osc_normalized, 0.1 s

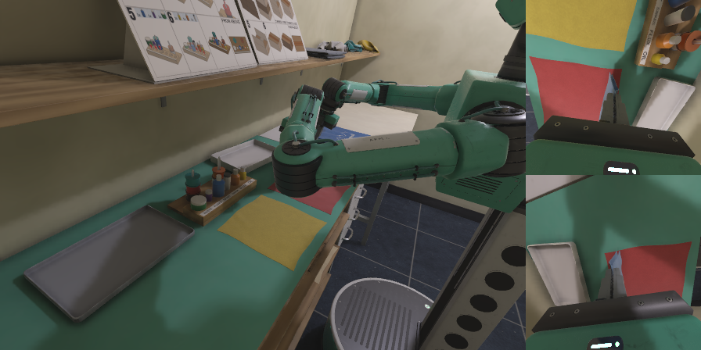R 561 -112 150, 19 -1 -98, -98 4 -19, 2. L 573 105 149, 19 -2 -98, 98 -4 19, 2. Base. Camera 231 948 546, 40 -78 -48, -86 -50 10

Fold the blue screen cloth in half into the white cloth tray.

[0.055, -0.005, 0.006, -0.005, -0.064, -0.009, 1.00, 0.072, -0.004, 0.007, -0.005, -0.075, -0.008, 1.00, 0.000, 0.000, 0.000]
